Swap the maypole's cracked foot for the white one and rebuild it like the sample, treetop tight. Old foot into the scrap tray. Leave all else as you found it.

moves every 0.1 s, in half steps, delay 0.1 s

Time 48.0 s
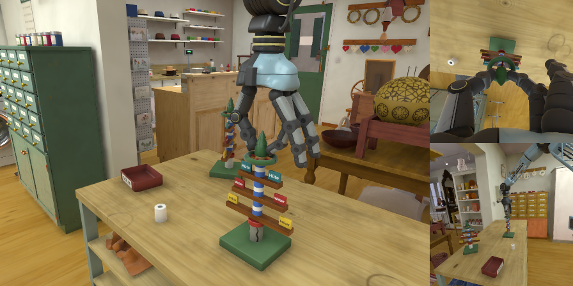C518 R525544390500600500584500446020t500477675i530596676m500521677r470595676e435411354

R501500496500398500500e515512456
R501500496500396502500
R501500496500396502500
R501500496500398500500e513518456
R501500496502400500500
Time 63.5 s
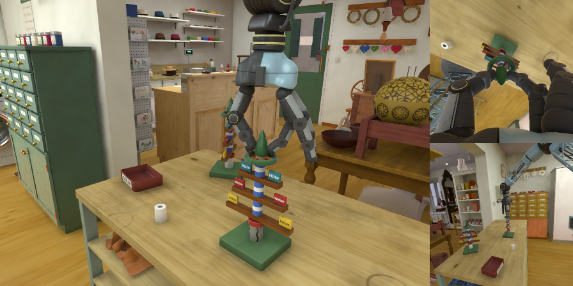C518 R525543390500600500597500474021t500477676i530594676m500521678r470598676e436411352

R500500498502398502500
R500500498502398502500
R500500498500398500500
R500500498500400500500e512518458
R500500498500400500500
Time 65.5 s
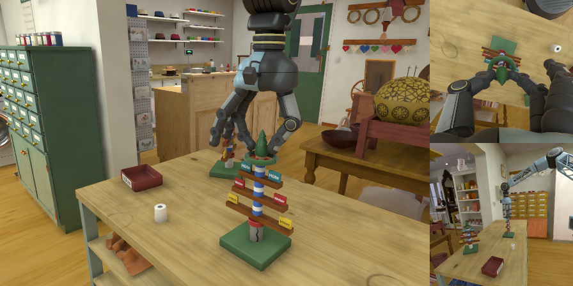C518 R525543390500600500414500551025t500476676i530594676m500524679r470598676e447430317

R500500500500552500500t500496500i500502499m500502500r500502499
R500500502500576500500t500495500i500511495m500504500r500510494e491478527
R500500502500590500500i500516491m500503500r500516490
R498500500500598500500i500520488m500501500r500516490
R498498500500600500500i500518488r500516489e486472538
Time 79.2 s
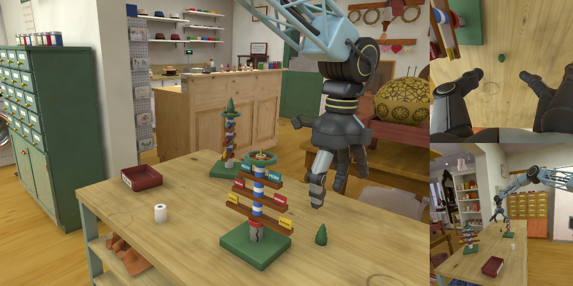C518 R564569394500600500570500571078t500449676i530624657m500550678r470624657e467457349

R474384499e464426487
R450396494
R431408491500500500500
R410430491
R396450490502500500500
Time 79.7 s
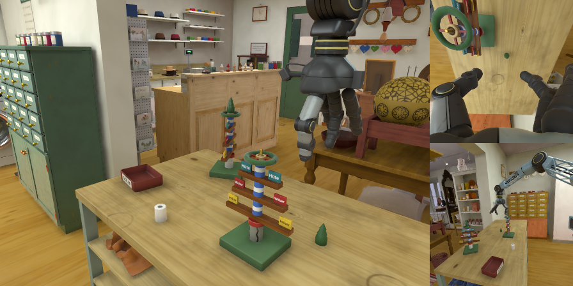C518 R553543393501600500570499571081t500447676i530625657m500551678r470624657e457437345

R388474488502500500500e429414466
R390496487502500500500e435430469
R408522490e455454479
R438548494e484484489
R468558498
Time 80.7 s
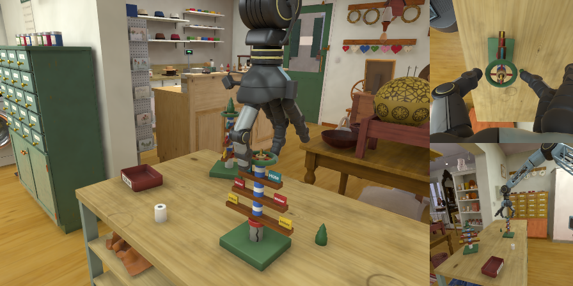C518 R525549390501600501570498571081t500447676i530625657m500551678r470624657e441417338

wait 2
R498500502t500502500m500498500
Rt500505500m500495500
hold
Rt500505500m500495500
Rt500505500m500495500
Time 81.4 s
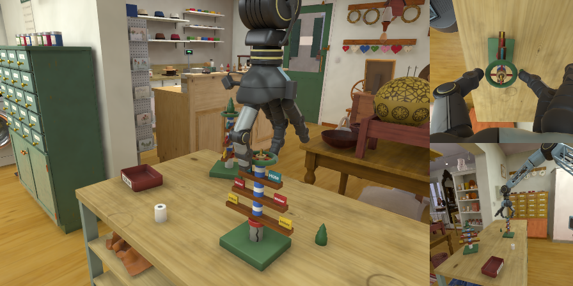C518 R525550390501600501570498571073t500451676i530625657m500547678r470624657e441417338

Rt500505500m500495500
Rt500502500i500499501r500499501
Rt500505499i500495504m500492499r500495505
R500496500t500506499i500493506m500489499r500493506
R500484500i500492506r500493506
R500468500t500507500i500492506m500488499r500492506
R500446500t500508499i500492506r500492506
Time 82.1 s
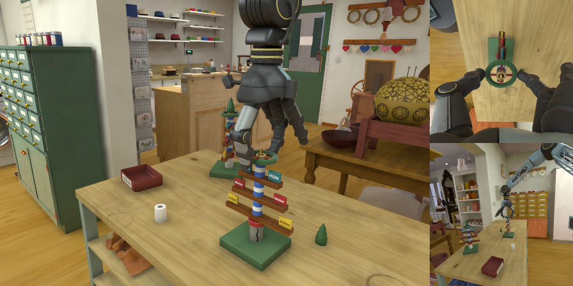C518 R525549390501600501570498571067t500453676i530618662m500544678r470618662e441417338

R504432501i500492505r500492506
R520440502i500492505r500492505
R542466504i500492505r500492505e515516499
R572500508i500492505e544546504
R590528509500500500500i500492504r500494503e563566512
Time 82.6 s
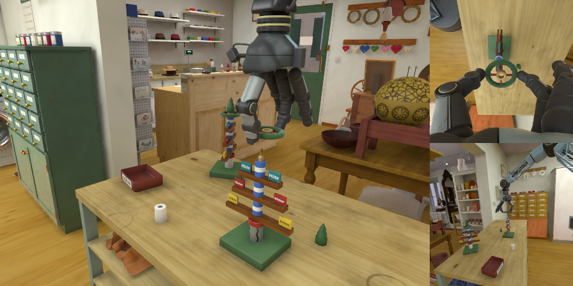C518 R528535391502600501570498571067t500454676i530606670m500544678r470606671e438414338

R586556511i500491504e568576517
R572578508i500493503r500496502
R560592506r500495502
R554598506
R550602506
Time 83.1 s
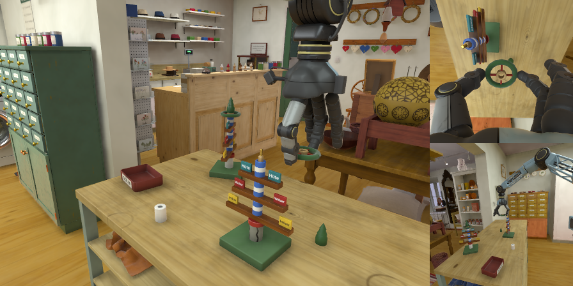C518 R548550392501600501570499571067t500454676i530595675m500544678r470599674e454433342

R550600506r500497501
R550600504e546588515
R548598505e542590514
R536592505e530578512
R522578504
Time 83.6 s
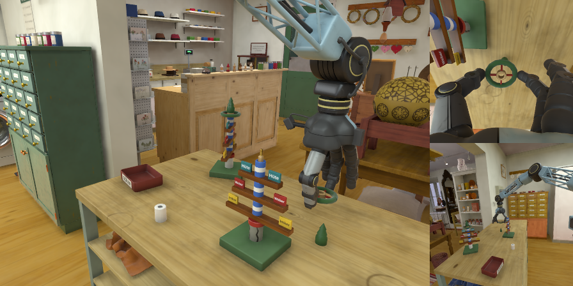C518 R561575393500600501570499571067t500454676i530595676m500544678r470594676e467455347

R510554502
R502534500
hold
R498506502
hold
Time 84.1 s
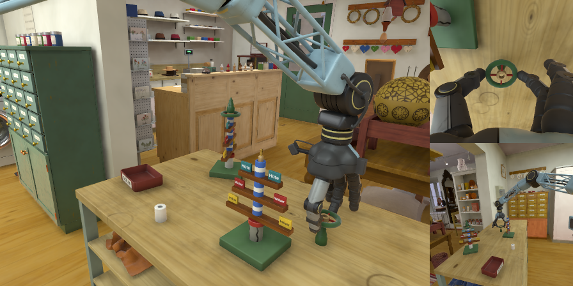C518 R564588394501600501570498571067t500454676i530595676m500544678r470594676e470465349

hold
hold
R500506500
R500512500
R500518500
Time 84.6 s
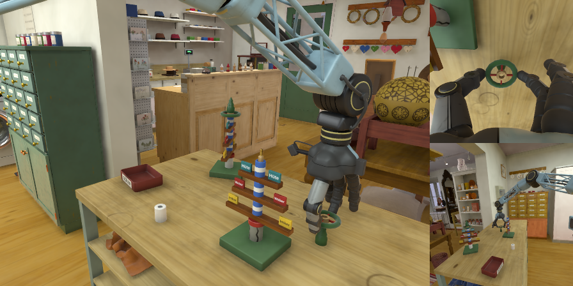C518 R564588394502600501570498571067t500454676i530595676m500544678r470594676e470465349

R500516500
R500514500
R500512500
hold
hold
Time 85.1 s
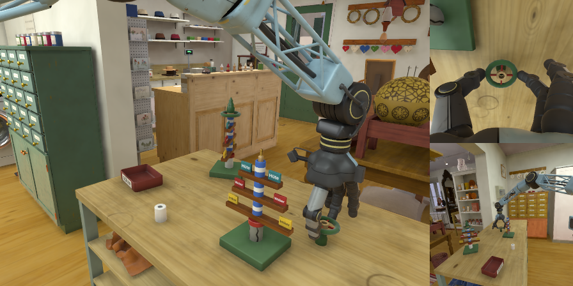C518 R564592394502600501570498571067t500454676i530595676m500544678r470594676e471468349

hold
Rt500505500m500491499
Rt500502500m500497500
Rt500500499m500501500
Rt500500499
Rt500499500m500501500
hold
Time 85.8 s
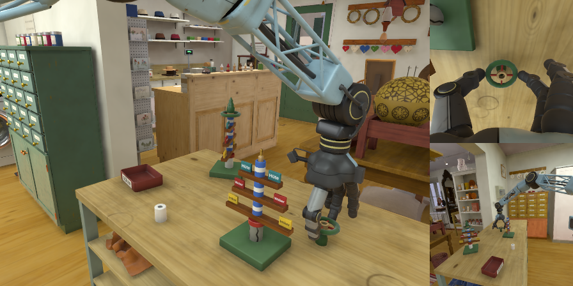C518 R564592394502600501570498571070t500453675i530595676m500546678r470594676e471468349

Rt500486501i500529482m500496499r500530481
Rt500490501i500525486r500525485
R500498500t500494500i500510495m500494499r500510494
R500486500i500492505r500492505
R498468500t500491500i500507494m500509501r500508493
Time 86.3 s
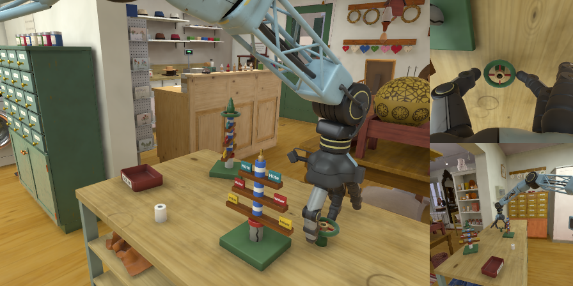C518 R564592394502600501570498571075t500443676i530615665m500542677r470615665e471468349

R498438500t500494500i500512490
R500412500t500499499
R500396500t500506500r500505496e480446488
R498392500t500506500
R494392499498500500500t500506500
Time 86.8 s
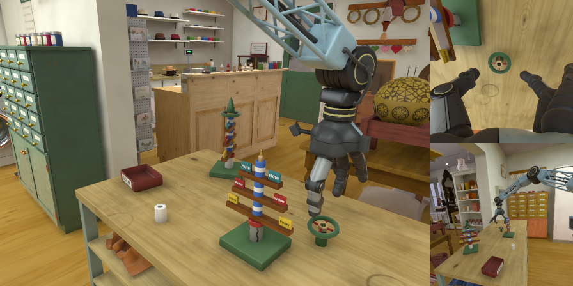C518 R564573394502600501570498571086t500442676i530624657m500551679r470624657e468458348

R486394499496500497500t500501500m500497500r500500501
R464410499491500492500t500503500i500496504m500491499r500497503e457418490
R444428497487502485500i500501500m500497500r500500501e445402491
R425450496483502482500t500506500m500497500
R415462498480500480500t500508500i500501499m500496500
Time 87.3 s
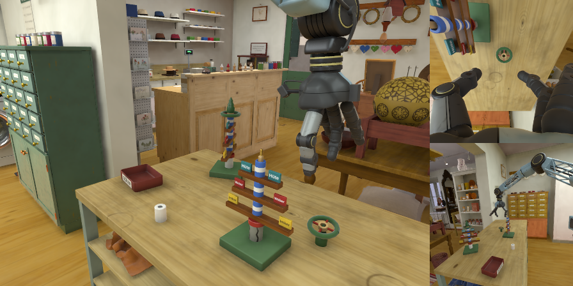C518 R556551393510599495571497571077t500446676i530624658m500546678r470624657e458438346

R407472496478500477500t500510500m500492500
R403472493476502475500t500512500m500489500
R403478493476502475500t500512500m500488500e413416558
R411492497476500477500t500512500m500488500e427436561
R427514496479500482500t500512500m500494500e452464556
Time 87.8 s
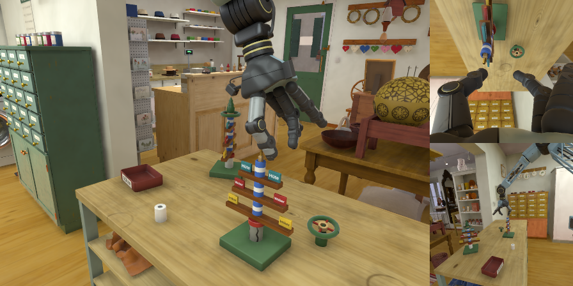C518 R533544392530592476570495571050t500460676i530623659m500534678r470624658e436412357

R454538497486502489500t500506500m500495500
R474550499493502495500t500506500m500497500
R492544500t500503499i500501499m500495499r500501499
R498526500t500502500i500502498m500499500
Rt500502500r500502498
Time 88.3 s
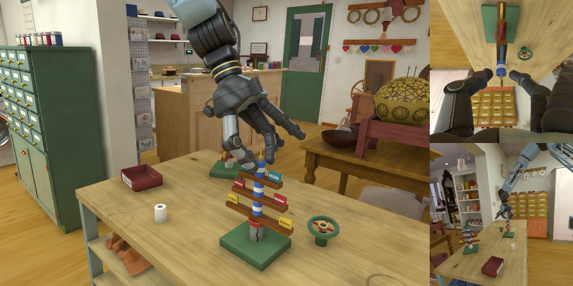C518 R524553391537587469570496571033t500470676i530622659m500526678r470623658e432409367

Rt500501500i500503497
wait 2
R496500501
R493502503t500502500i500503497m500498500r500502498
Rt500505500m500495500
R498500502t500505500m500495500
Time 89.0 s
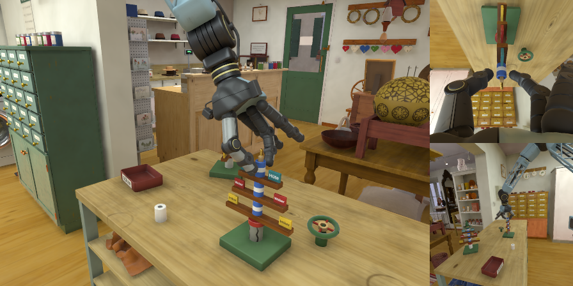C518 R524554391537588469570496571032t500471676i530622660m500527678r470623659e432409368

Rt500505500i500503497m500495500
Rt500505500m500495500
Rt500505500m500495500
Rt500502499m500497499r500502498
Rt500504498i500502498m500493497r500500499
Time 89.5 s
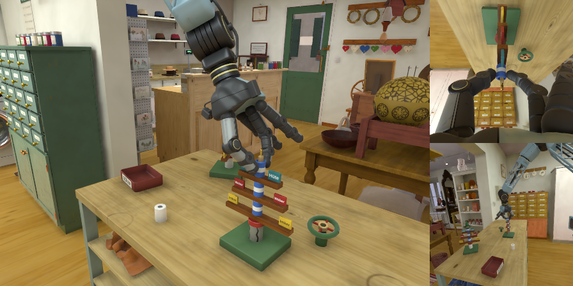C518 R523554391537588469570496571019t500478676i530621660m500520679r470622659e432409368

Rt500506497i500497502m500489495r500496503
Rt500507498i500494505m500489496r500493506
R500496500t500507498i500493505m500489496r500494505
R500482500i500495503r500495503
R500462500i500496503r500495503
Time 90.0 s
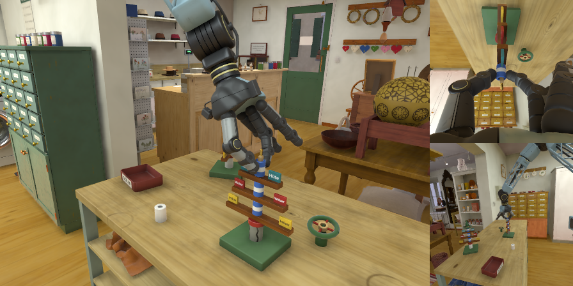C518 R523553391537588469570496571017t500478676i530612667m500519678r470613667e432409368

R500432500i500493504r500497502
R498408502e458462476
R493408503e456464477
R485426501i500495503r500503498e458470484
R466462508i500494503e462474497
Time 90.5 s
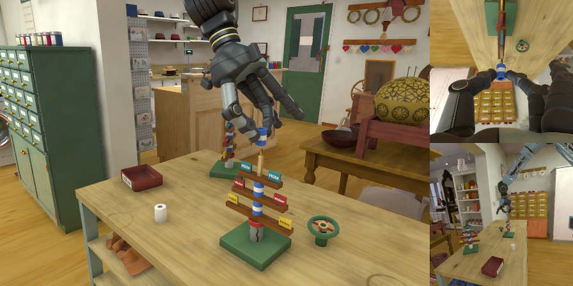C518 R523535391537587469570496571017t500478676i530604672m500519678r470605672e424402364

R443496511e468478506
R428542514e484490517
R426574514i500497501e501504525
R432596513e518518532
R436600514i500497501e525524538
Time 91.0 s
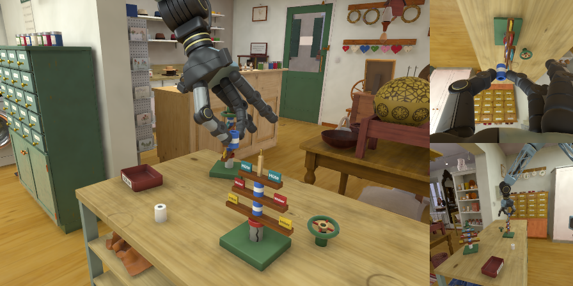C518 R508542394537587469570496571017t500478676i530597675m500519678r470605672e418398366

R438600512e530530543
R438600512e534534545
R440600513e535538550
R441600511e536544554
R445604512e540552557
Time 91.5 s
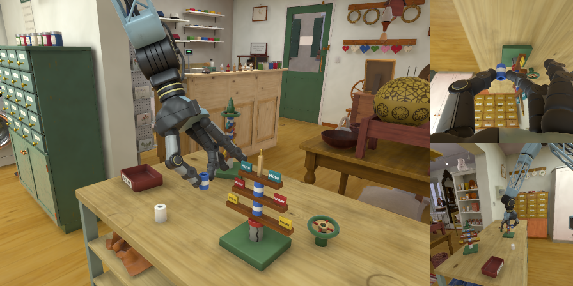C518 R492567398537587468571496571017t500478676i530595676m500519678r470605672e425405377

R451604509e544560557
R468598506e545562552
R481584504500498500500e541560543
R492562500
R496538501
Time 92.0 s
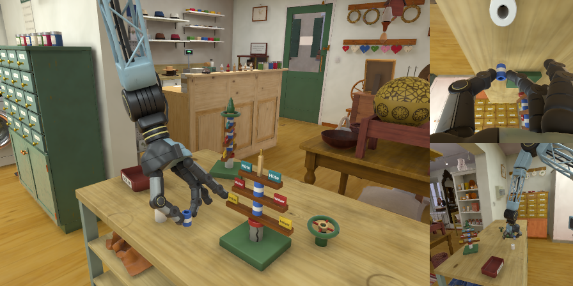C518 R483591400537587468570496571017t500478676i530595676m500519678r470605672e436420390

R500516500500500500500
hold
hold
hold
R500508500
R500516500
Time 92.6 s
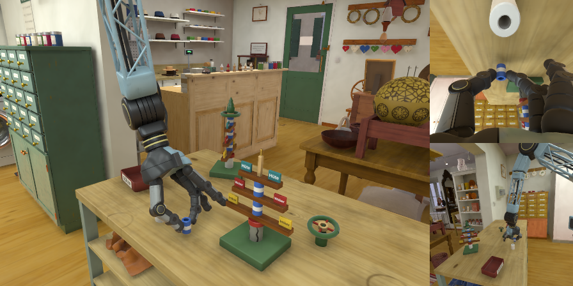C518 R483595400537587468570496571017t500478676i530595676m500519678r470605672e438424392

R500520500
R502516500
hold
hold
hold
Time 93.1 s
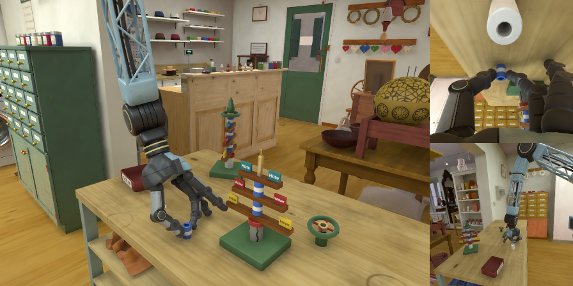C518 R484598400537587468570496571017t500478676i530595676m500519678r470605672e440427394

hold
hold
hold
R498502500
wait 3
Rt500504499m500495499r500501499
Rt500499500m500499500r500501500
Rm500501500
Rt500499500r500502499
Rt500499500m500501500
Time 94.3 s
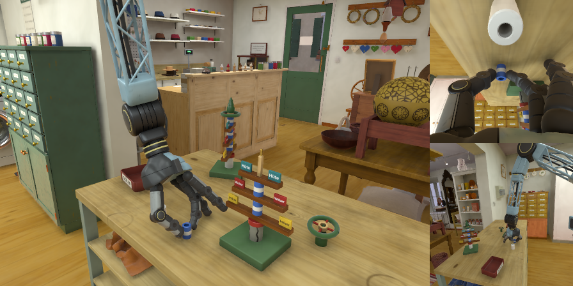C518 R483598400537587468570496571019t500478676i530595676m500520678r470604673e440427394

Rt500498500i500502499m500501500r500501500
Rt500494500i500504498m500505500r500502499
Ri500515492m500505500r500509493
Rt500496500i500520488r500511492
Ri500519488m500502500
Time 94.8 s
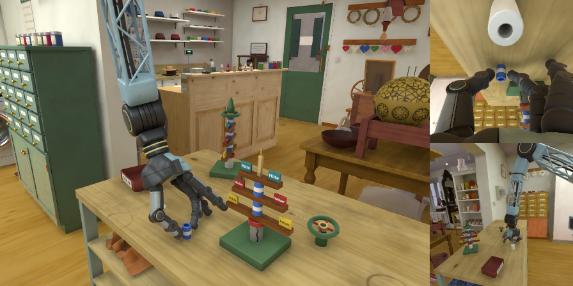C518 R483599400537587468570496571028t500473676i530600674m500524678r470608670e440427394

R500490500t500501500i500515489r500511491
R502474500t500501500i500510493r500509493
R506446501i500506495
R516416503r500503497e463440458
R529396506e457432447
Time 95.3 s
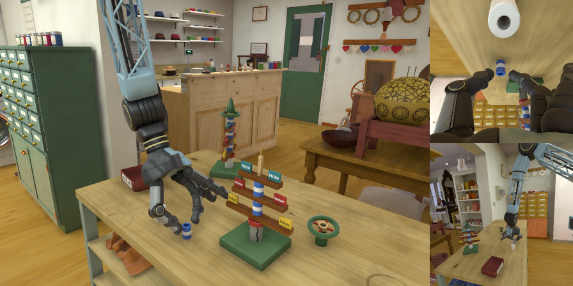C518 R484593400537587468570496571030t500472676i530623658m500526678r470624658e437423392

R544392506i500501499r500503497e458438445
R555394509e463448450
R561396512e469458451
R563396510e472464456
R561400512e475472461
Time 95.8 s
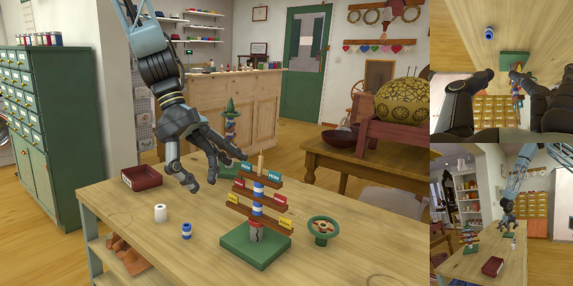C518 R495567402537587468570496571030t500472676i530624657m500526678r470622659e427408379

R562412508
R563432500
R565472482
R566516466
R560550453
